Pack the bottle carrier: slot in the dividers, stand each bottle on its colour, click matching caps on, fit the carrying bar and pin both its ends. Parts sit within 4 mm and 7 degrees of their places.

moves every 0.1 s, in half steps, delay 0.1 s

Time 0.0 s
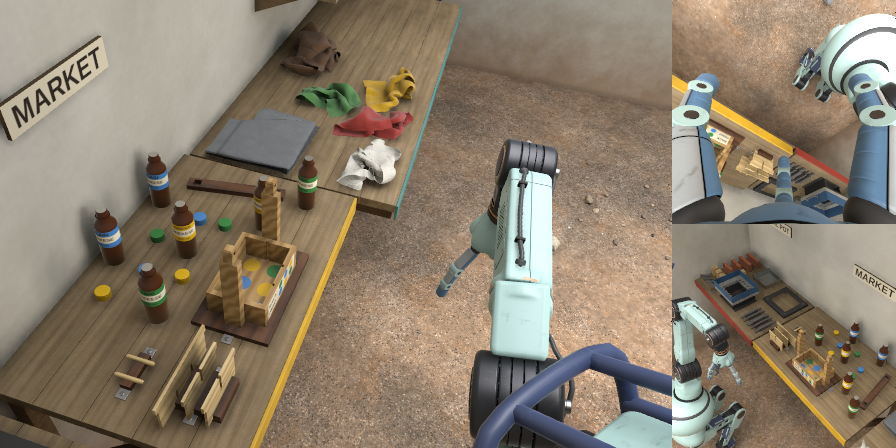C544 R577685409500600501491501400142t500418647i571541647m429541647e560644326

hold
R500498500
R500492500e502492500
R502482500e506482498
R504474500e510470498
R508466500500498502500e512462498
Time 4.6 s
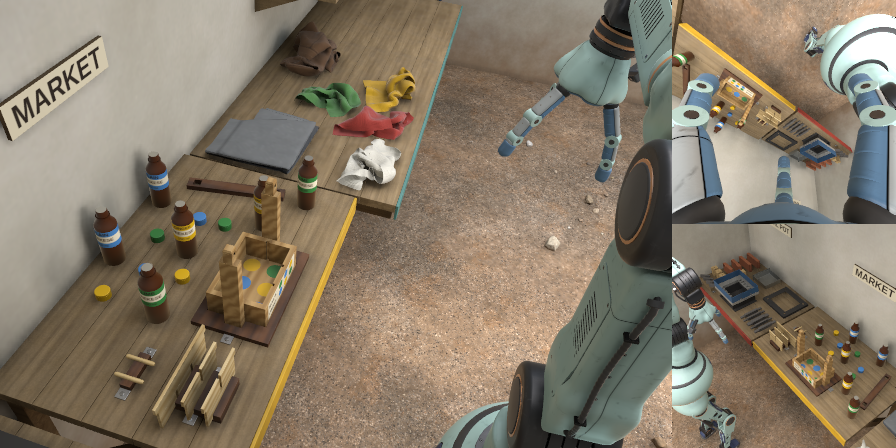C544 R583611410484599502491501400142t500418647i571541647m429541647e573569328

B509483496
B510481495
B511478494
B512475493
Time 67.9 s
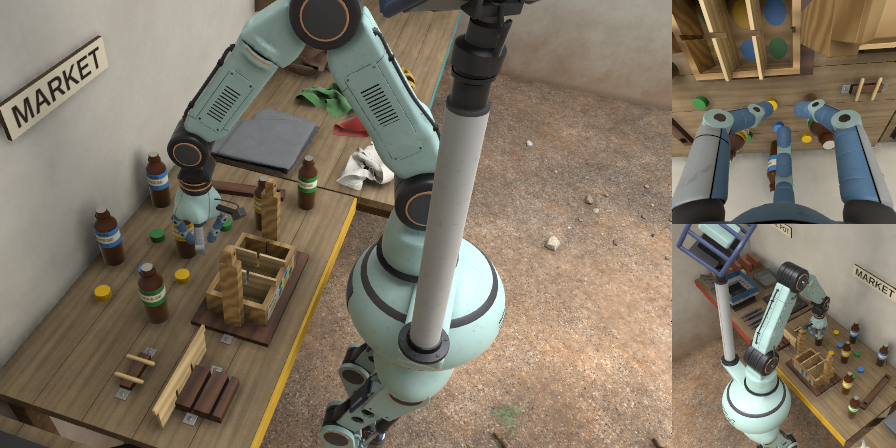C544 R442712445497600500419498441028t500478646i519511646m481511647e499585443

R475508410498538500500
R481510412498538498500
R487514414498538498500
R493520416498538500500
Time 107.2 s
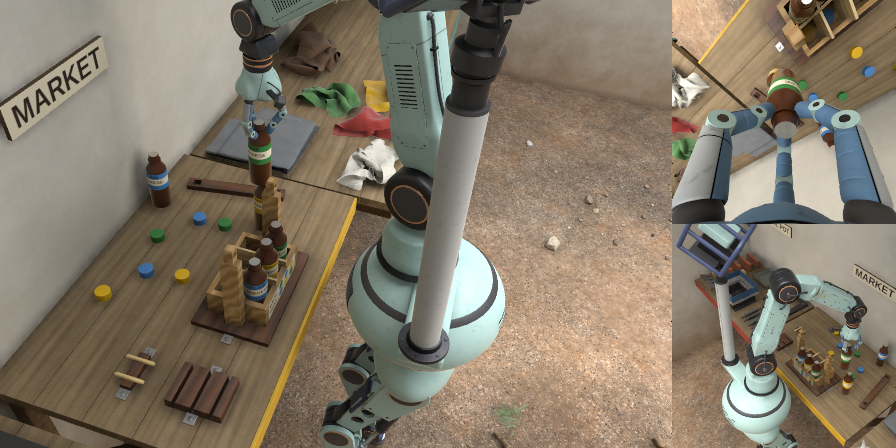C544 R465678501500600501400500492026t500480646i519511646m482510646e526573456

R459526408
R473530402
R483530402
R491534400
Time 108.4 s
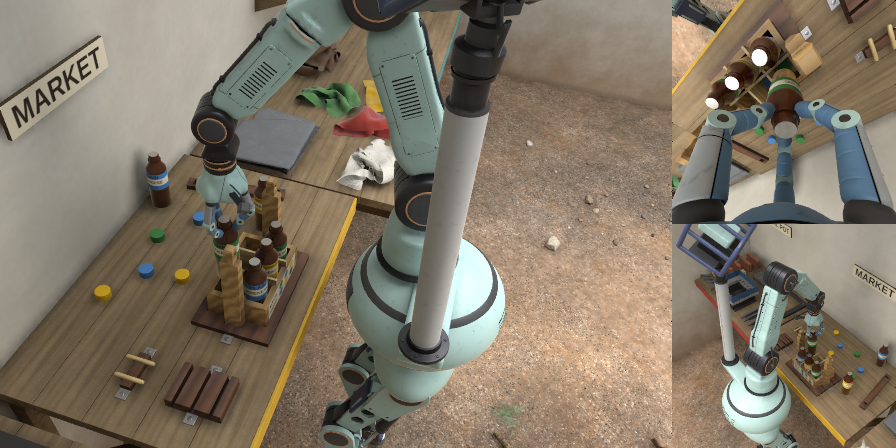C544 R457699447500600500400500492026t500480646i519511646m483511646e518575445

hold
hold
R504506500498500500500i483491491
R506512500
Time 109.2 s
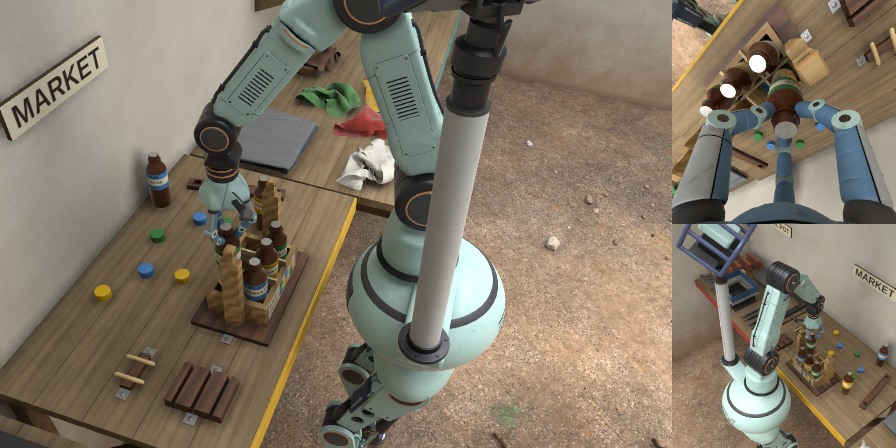C544 R458705447500600499400499492026t500481646i519512646m483511646e514577445

R502542498
R502552500
R500556500
R500554500
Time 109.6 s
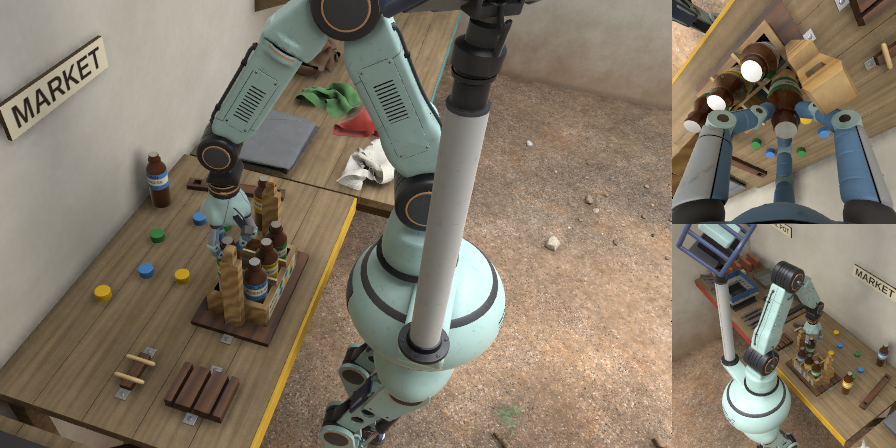C544 R458716447500600499400500492026t500481646i519512646m483511646e505581446

R500542500
R502528500
R502512500
R500502500
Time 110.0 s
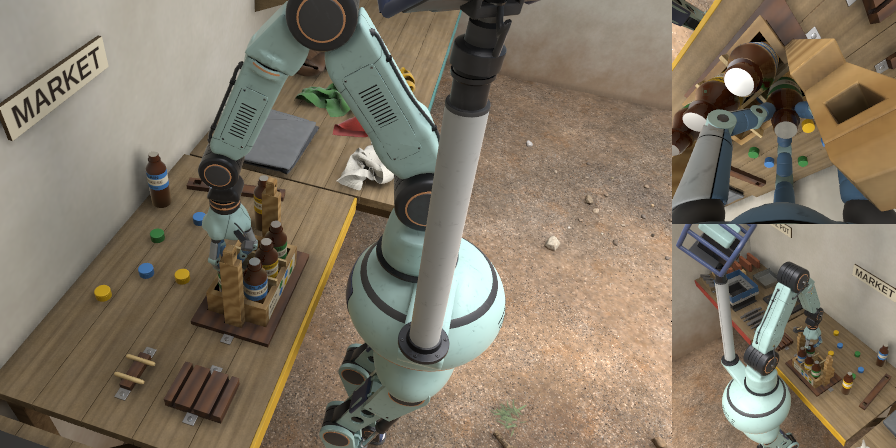C544 R458723447500600499400500492026t500481646i519511646m483511646e500585446

hold
R500500500
R500502500t499509496i487493494m512494495
R500500500t500503499i495498498m504498498
Rt500499500i501501500m499501500
Rt500497500i503501500m497502500
R500496500t500495500i504502500m496502500
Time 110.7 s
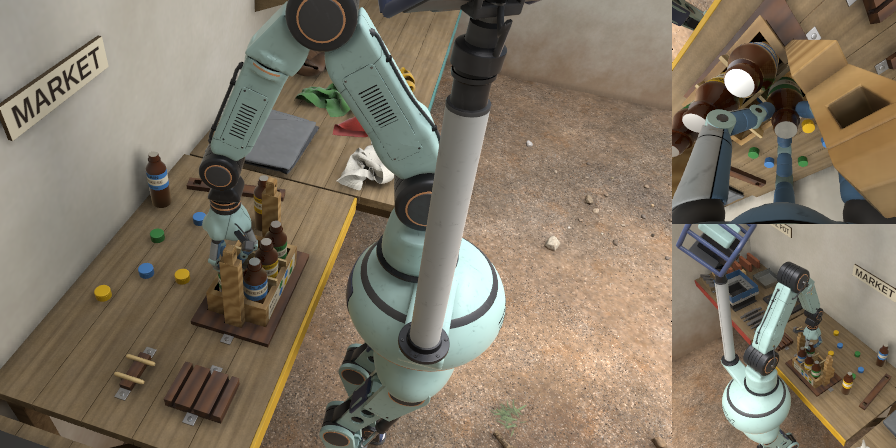C544 R458723447500600499400499492030t500479646i521513647m481512646e500585446

R500478500t500491500i507503500m493504500
R498458502i505503500m494503500
R496448506500502500500t500494500m495502500
R490448514500504500500
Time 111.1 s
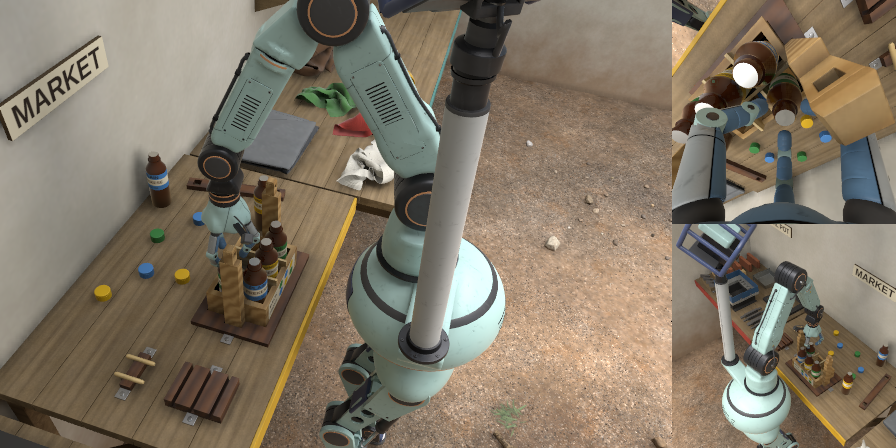C544 R457715448499600499400499493044t500470646i526515647m475515646e506581446

R472454538500506502500
R455464562502508502500
R447476575502510502500
R443484579502512502500
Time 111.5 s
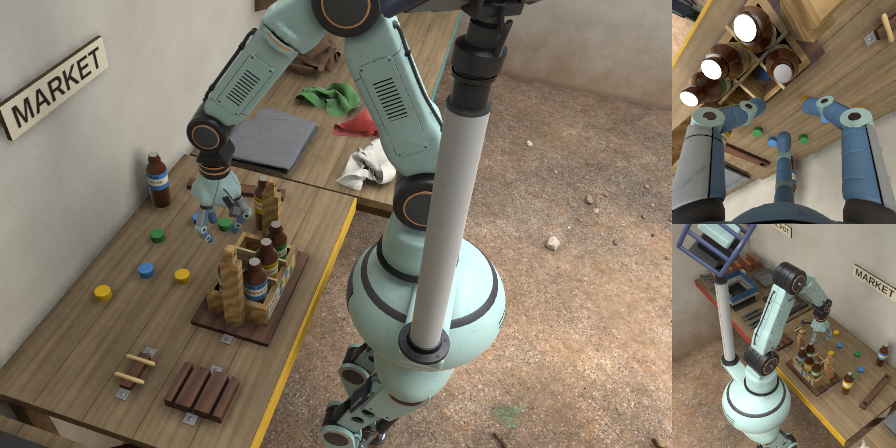C544 R449707460498600499400498498046t500469646i527516647m474515646e508580450

R441488581502512504500
R439490583502510504500
R441494583502510504500
R441498583502510504500
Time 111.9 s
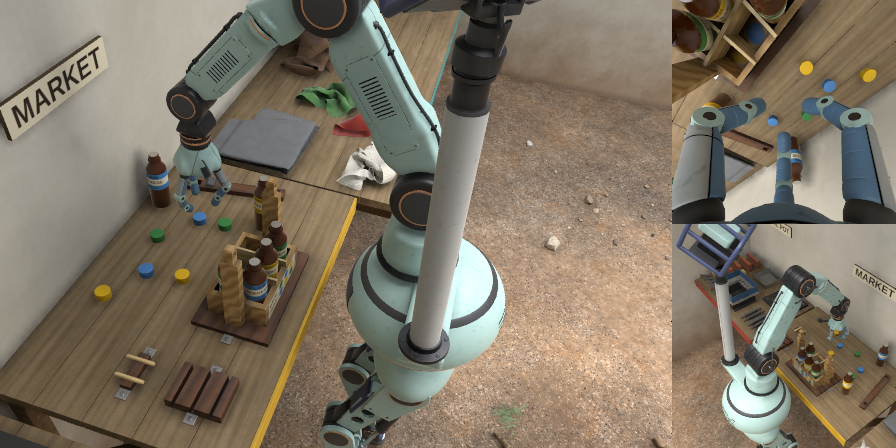C544 R436705478496600500400496507046t500469646i527516647m474515646e501585457

R439500583502510504500
R439504583502508504500
R441506583502508504500
R441508583502510504500
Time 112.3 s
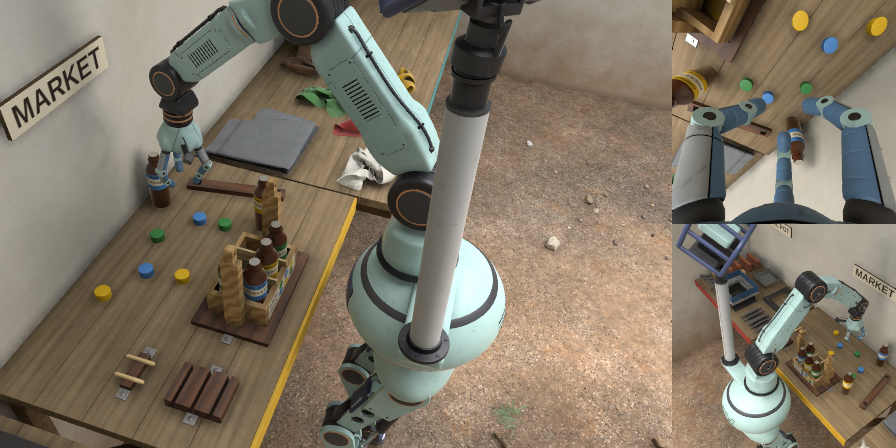C544 R423705497494600501401493513046t500469646i527516647m474515646e493594466

R439510583502510504500
R439512581502510504500
R441514581502510504500
R441516581502508504500
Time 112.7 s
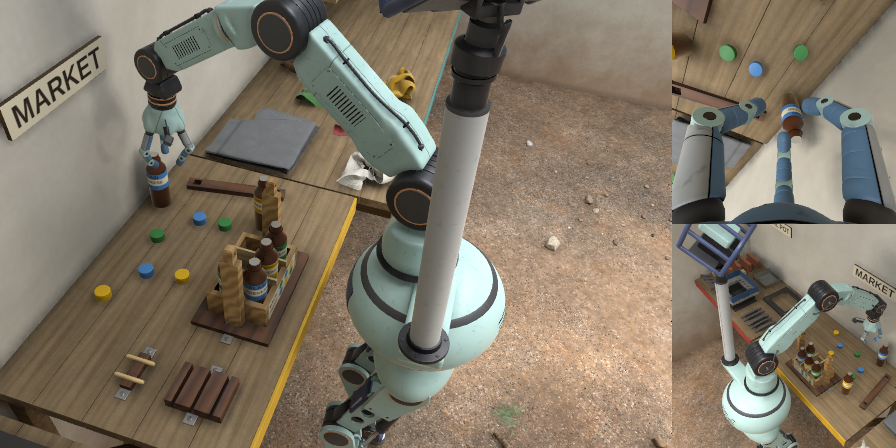C544 R410707515492600502403491521046t500469646i527516647m474515646e484608476

R443524577502508504500
R449530571502508504500
R463532550502506504500
R480532528
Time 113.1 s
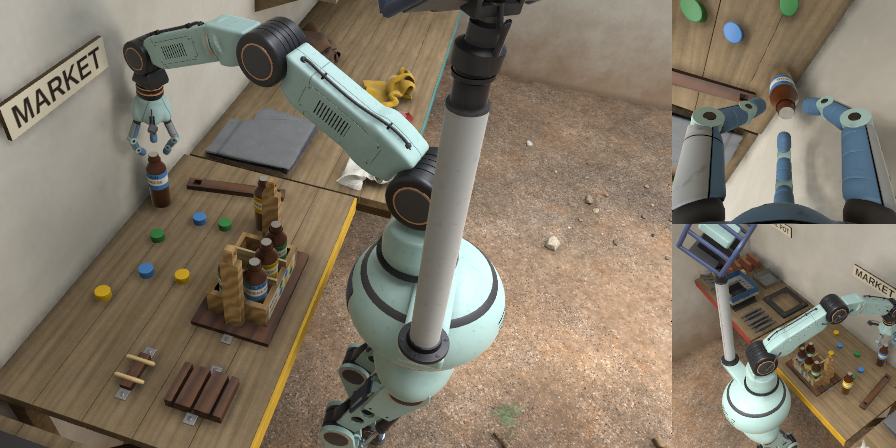C544 R400713530490599503404490526046t500469646i527516647m474515646e477626485

R492520510500502502500
R498506502
hold
hold
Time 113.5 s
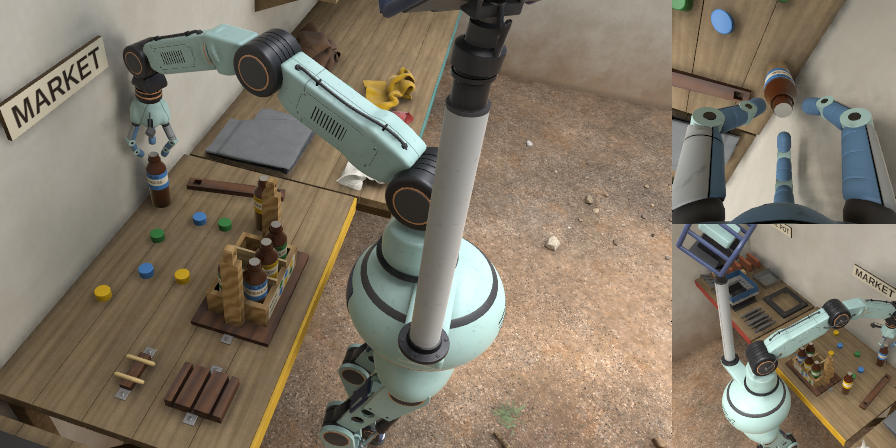C544 R399716531489599503404489527046t500469646i527516647m474515646e476629486

R500518500
R500538502502498502500t500504500i496497500m503498500
R500544502
R500536500t500504500
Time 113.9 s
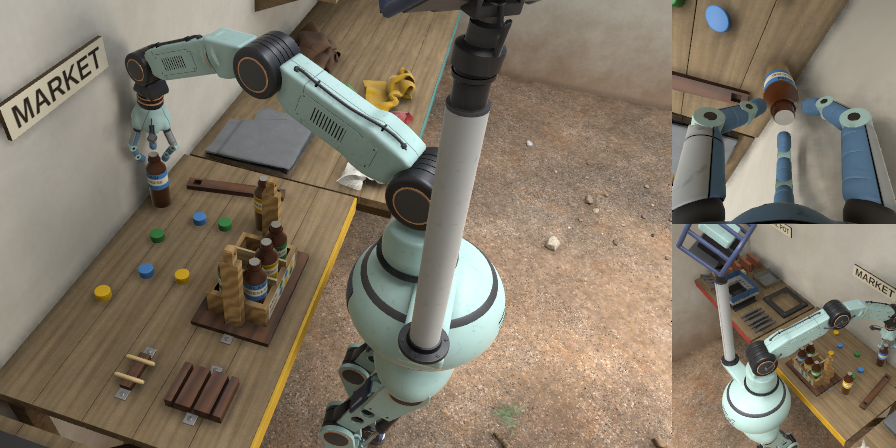C544 R399722532488599504404488526041t500472646i524514647m475514646e476632486

R500522498t500504500i496498500m503498500
Rt500504500i496498500m503498500
Rt500504500i496498500m503498500
Rt500504500i496498500m503498500
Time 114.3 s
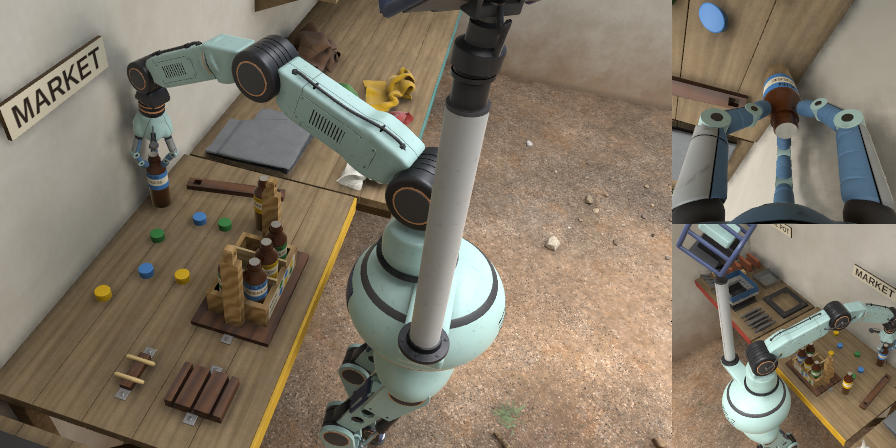C544 R399725531488599504404488526033t500476646i520512647m478512646e475633486

Rt500499500i496497500m503498500
Rt500499500i500500499m503498501
Rm504498501
R500498500t500503499i496498498m502499499
R504482498500504500500t500508497i489493495m508496495
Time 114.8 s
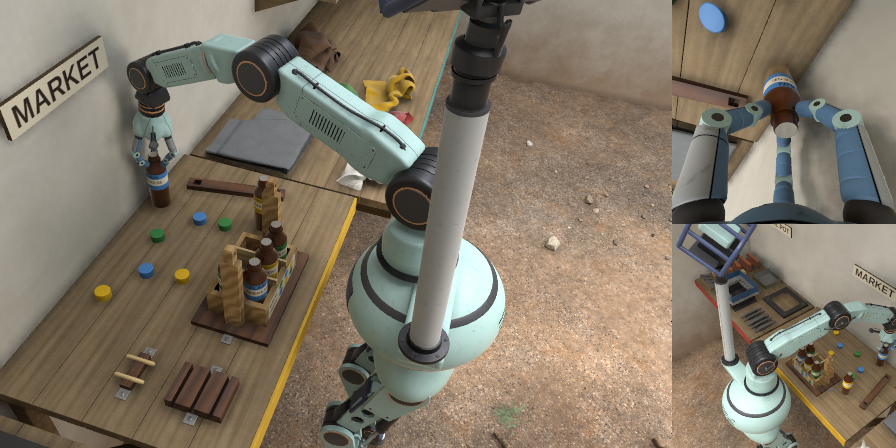C544 R399725531488599504404488526031t500475647i520512646m481510647e475633486

R510462490500506500500t500510496i485492494m510494494
R528448468500512500500t500510496m512494494
R549442449500518498500t500511496i486492494m512494494
R563444435500520498500t500512495i485491493m514493493
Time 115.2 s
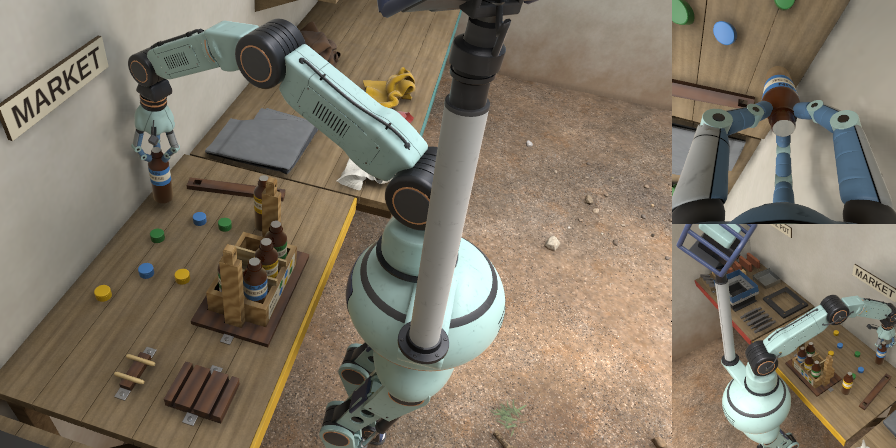C544 R405715525489599505407488535027t500477646i517511646m482510646e480618482

R567450427500520498500t500513495i485490492m515492492
R569458423498520498500
R571462423498522498500i484490492
R573466423500522498500
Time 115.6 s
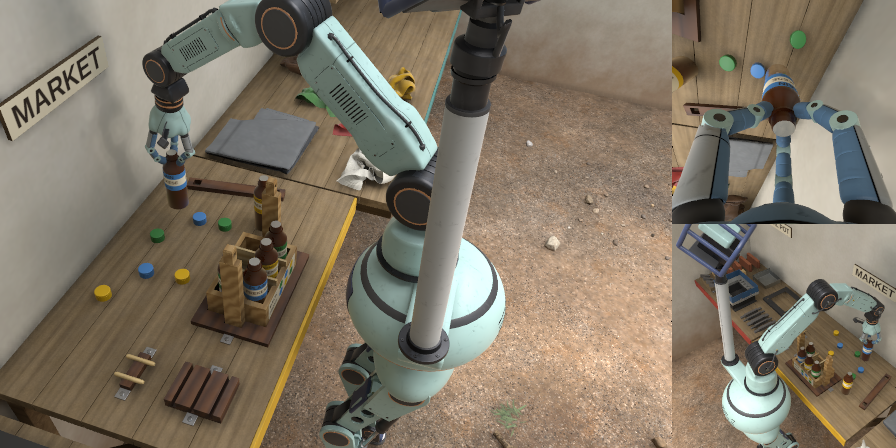C544 R418707511490599506413488547026t500478646i517510646m482510646e488602473

R573466421500522498500
R573468421498522498500
R573470421498522500500
R573474421500520500500
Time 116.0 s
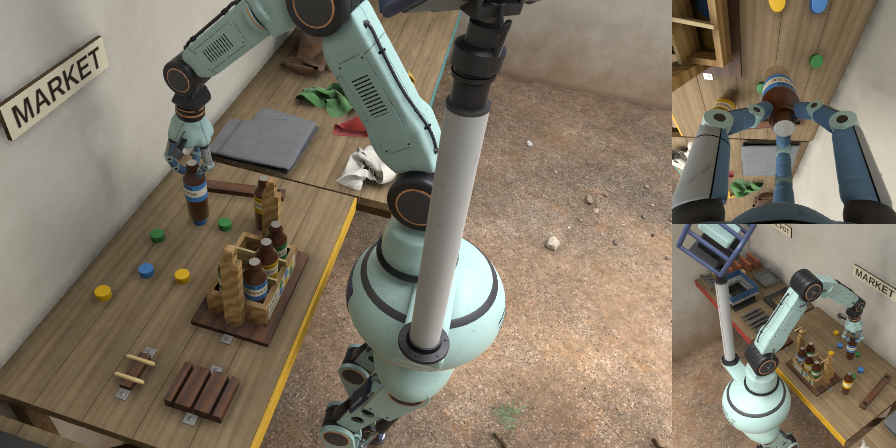C544 R435699491491599508423488563026t500478646i517510646m482510646e504584460

R573474421500520498500i484490491m514493493
R573476421498522498500
R571482421498522498500
R567492427500520498500
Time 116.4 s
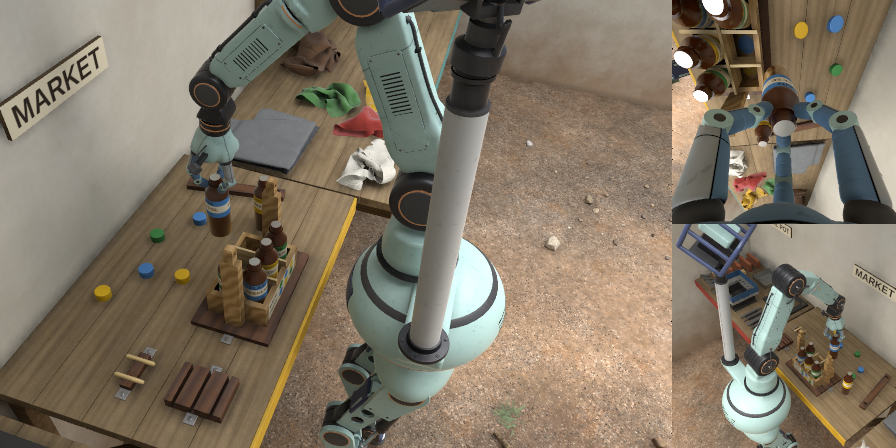C544 R452695473492599509434488574026t500478646i517510646m482510646e519575450

R559504435500518498500
R543518450498514500500
R526526470498510500500
R512518488
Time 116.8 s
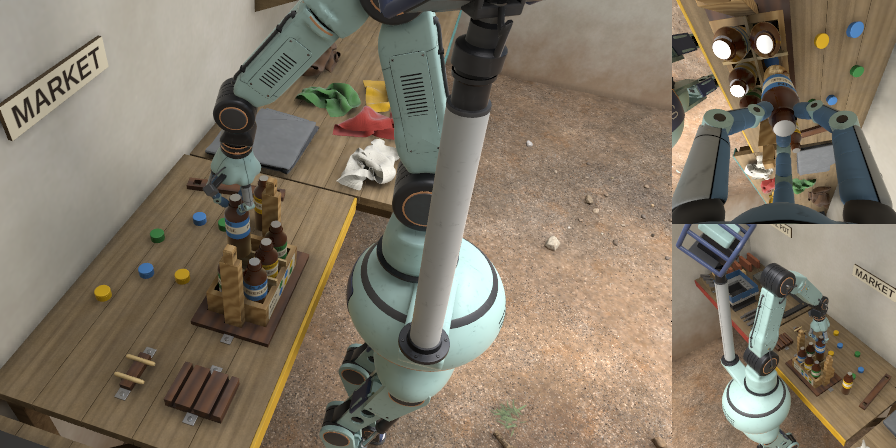C544 R461698462493599510443487581026t500478646i517510646m482510646e524573447

hold
hold
hold
R500502500498502500500
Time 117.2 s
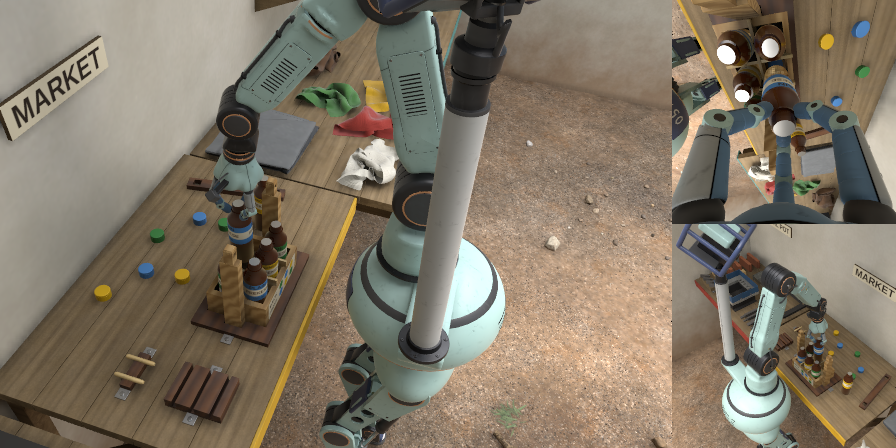C544 R462699462493599510443488581026t500478646i517510646m482510646e524573447

R498508500496502502500
R498514500496500502500m513493494
R500518500
R502524500
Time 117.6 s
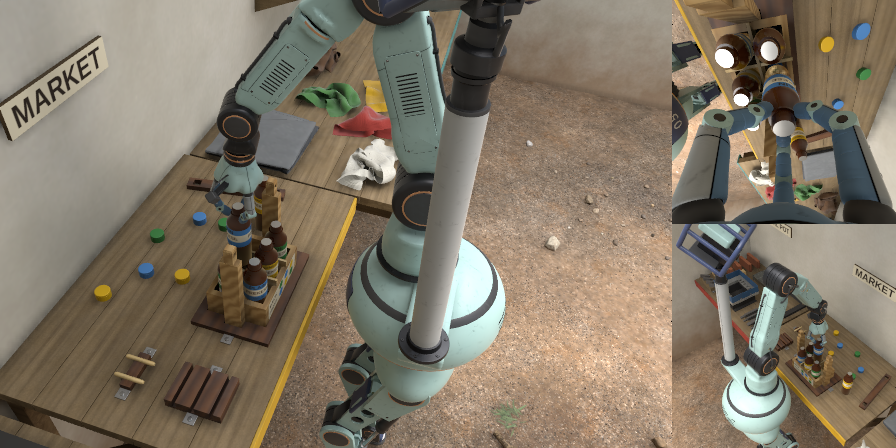C544 R462702462493599508444489582026t500478646i517510646m482510646e522574447

R500532500
R500544500
R502552500
R502556500
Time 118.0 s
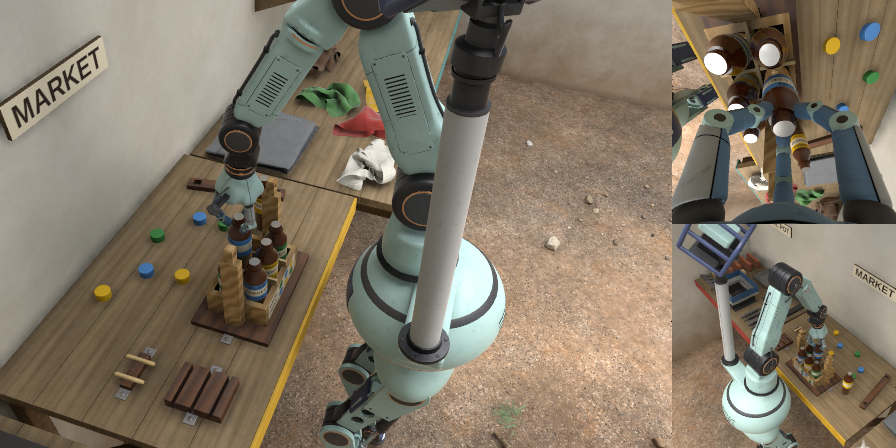C544 R462712462493599508444489582026t500478646i517511646m482510646e513577449

R500554500
R500544498
R500528498t499513495i484489491
R502512500
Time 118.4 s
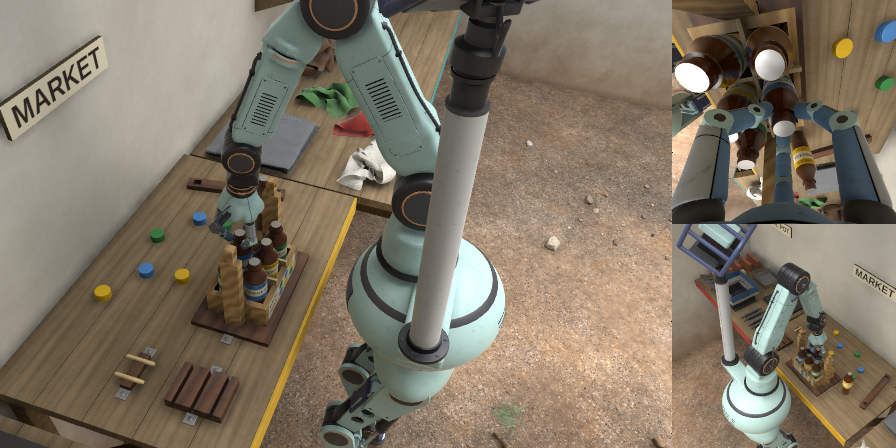C544 R461722462493599508444489582026t500478646i517511646m482510646e504582450

R502502500
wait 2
R500500500t499506497i492494495m507496497
Rt500499500i499500500m501500500
Rt500498500i502501500m498501500
R500496500t500496500i503502500m496502500
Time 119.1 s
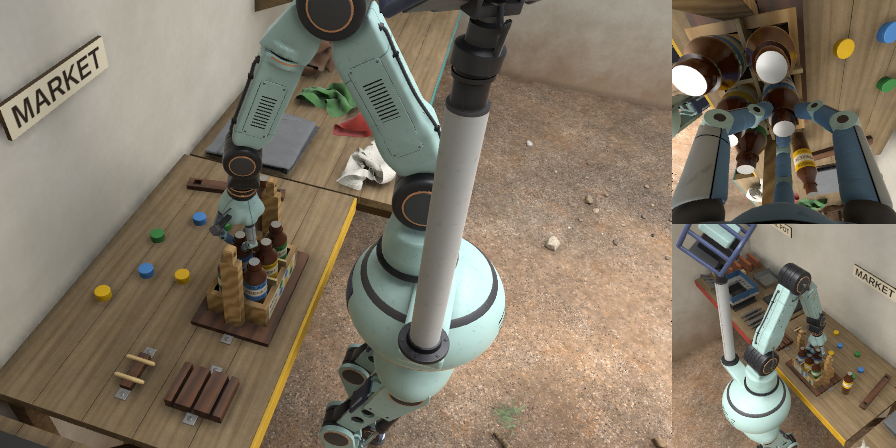C544 R462722462492599508444489582028t500477646i518511647m481510646e504582450

R500478500t500493500i508504500m494504500
R500458502t500498500i504501500m498502500
R500446508500498498500t500495500i507503500m495504500
R496446520i504502500
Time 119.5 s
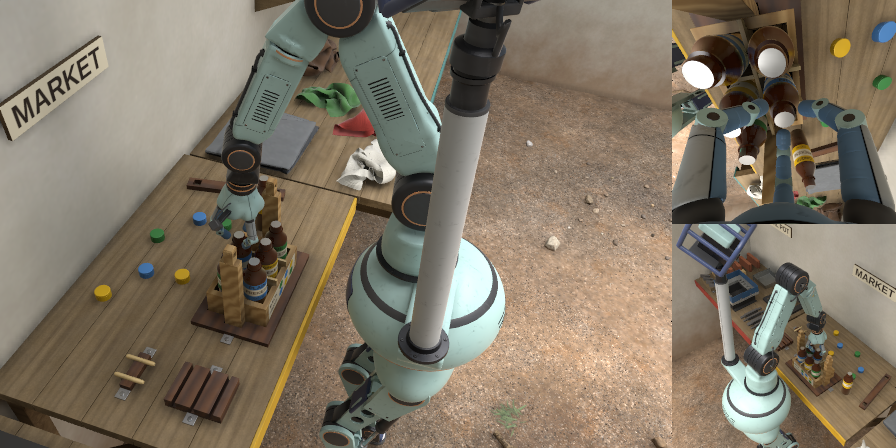C544 R462716462493599508444489582039t500472646i524514647m477513646e511579449

R489448548498496498500t500497500
R489456574496494496500
R489464592496494496500
R491474600498492496500
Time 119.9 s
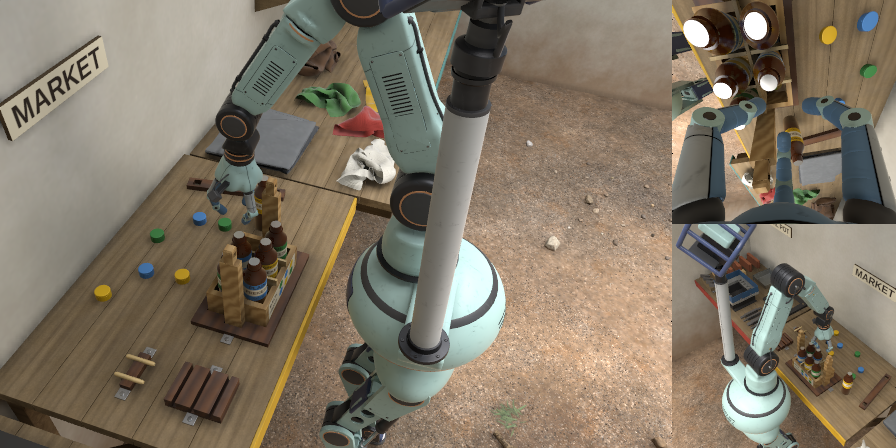C544 R460705474494600505441492580047t500469646i527516647m473516646e516577454

R497484602498492496500
R503494602498492496500
R515508598498490496500
R527524592498490494500
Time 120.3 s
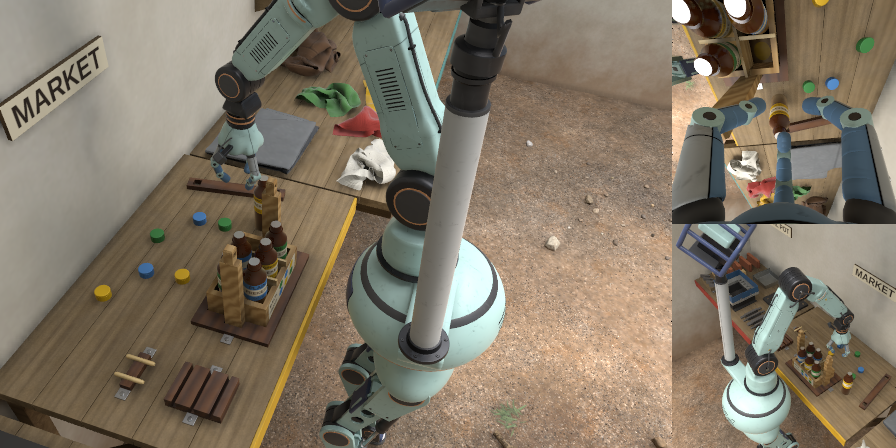C544 R460702497497600502435496576047t500469646i527516647m473516646e514580463

R537540578498492496500
R541552562498494498500
R534550538500496498500
R518540518500496498500
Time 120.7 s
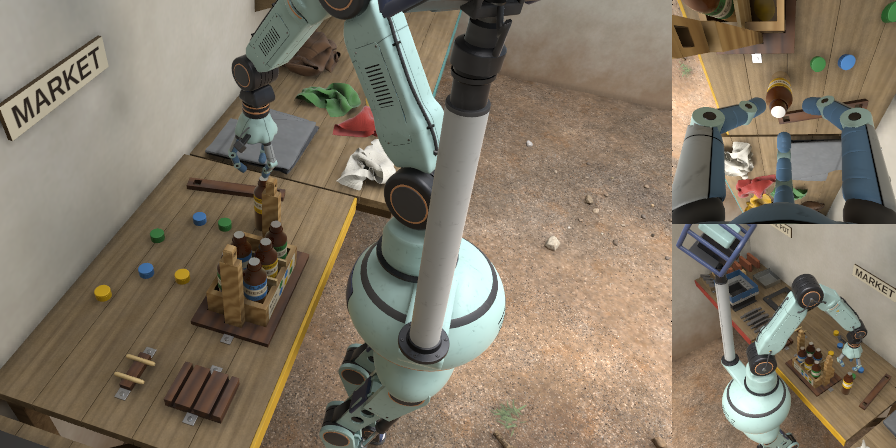C544 R469712512499600499431500573047t500469646i527516647m473516646e511585474

R508524508
hold
hold
hold
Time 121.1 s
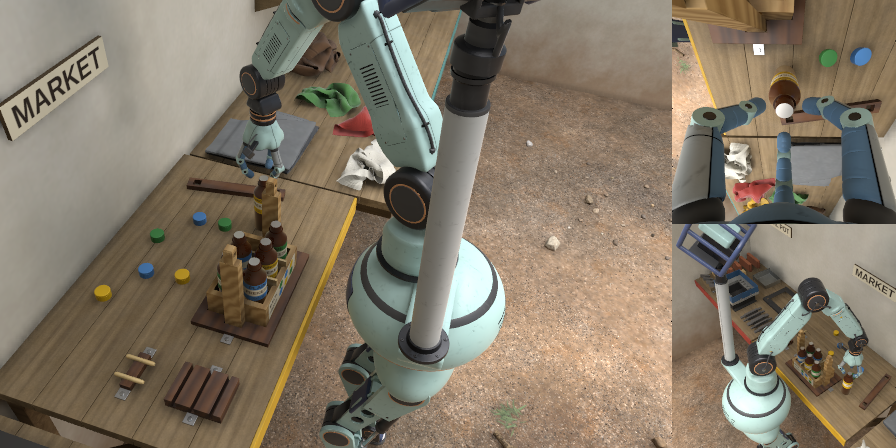C544 R470716514500600500430500571047t500469646i527516647m473516646e509586476

R500520500
R500540502502500500500t500505500i495497500m504498500
R500544502
R500536502
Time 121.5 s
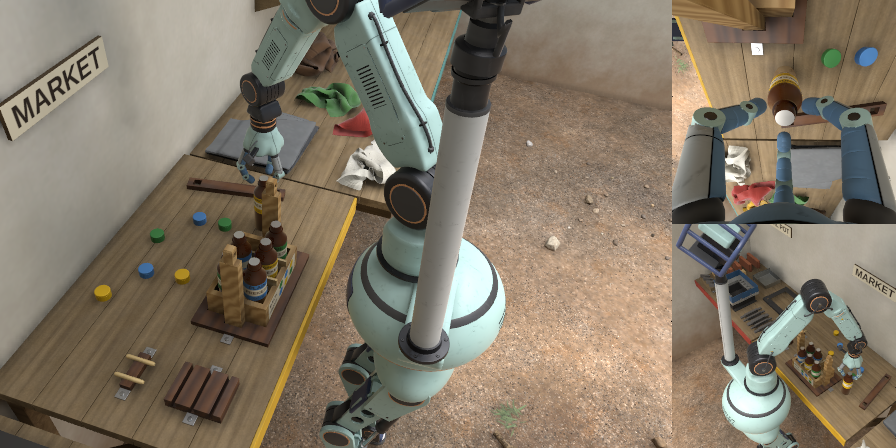C544 R470721514500600500430500571043t500471646i526515647m474515646e507589478

R500520500t500505500i495497500m503498500
Ri495497500m503498500
R500500500t500505500m503498500
Rt500505500i495497499m503498500
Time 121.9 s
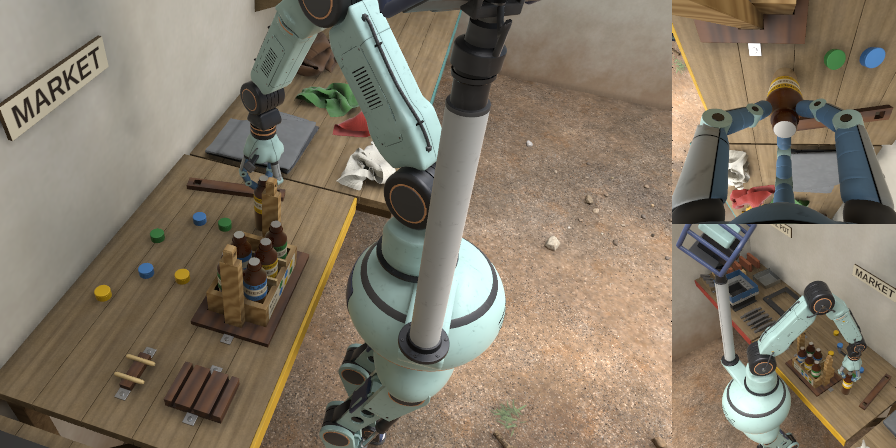C544 R470725514500600500430500571031t500477646i520512647m479512646e505591480

Ri500500499m503498500
Rt500499500m503498501
Rt500502499i496497498m502499499
R500498500t500507497i489493496m507496497
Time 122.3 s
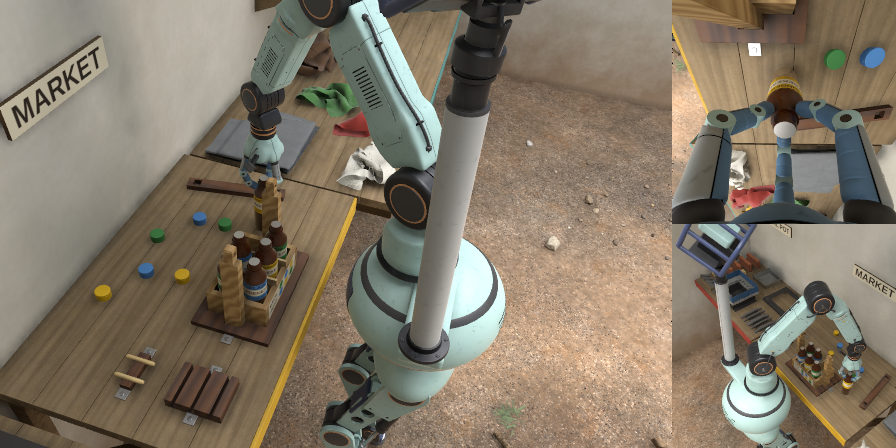C544 R470725515500600500430500571029t500478647i520512646m481511647e505591480

R498484498t500511496i486492494m510494495
R496464494500498500500m510494495
R486446478500496500500t500511496i487492494m512493494
R476432462500496500500t500512495i485490493m514493493
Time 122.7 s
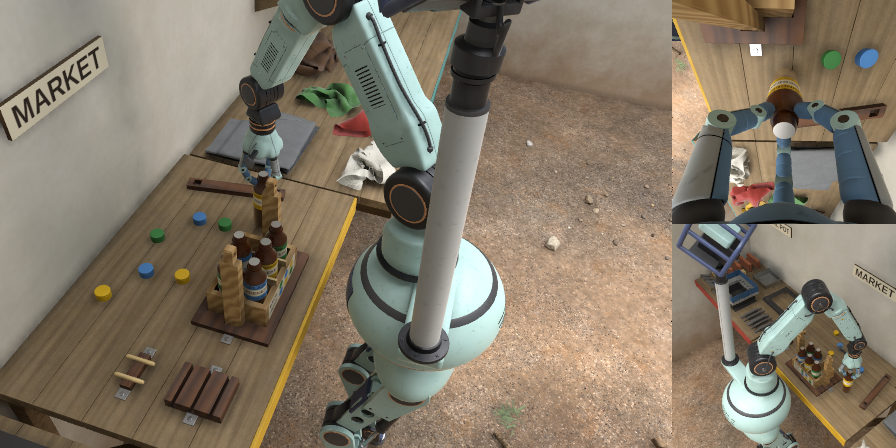C544 R469718512500600501429500570026t500480646i518511646m481511646e508587476

R471428448500494500500t500513494i484489491m515492492
R469430438500494500500
R471438430500494500500
R475444422498492500500
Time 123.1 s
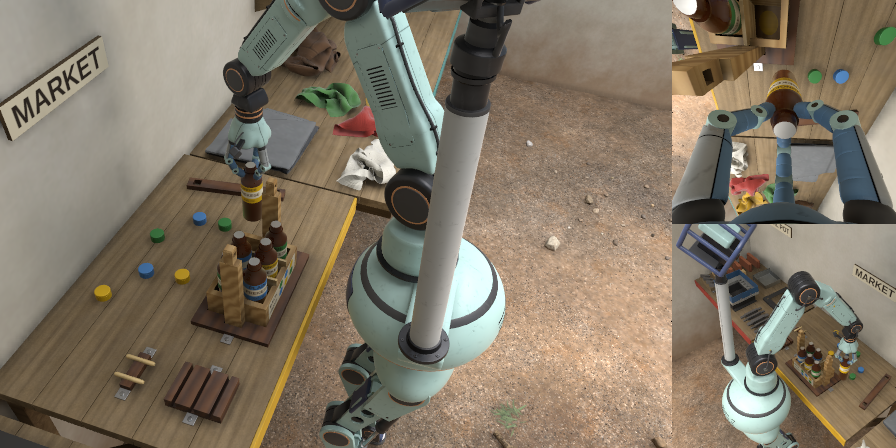C544 R462703499500600501426499567026t500480646i518511646m482511646e513580464

R483454416498490498500
R495464416498490498500
R515480428498492500500
R531494446498492500500
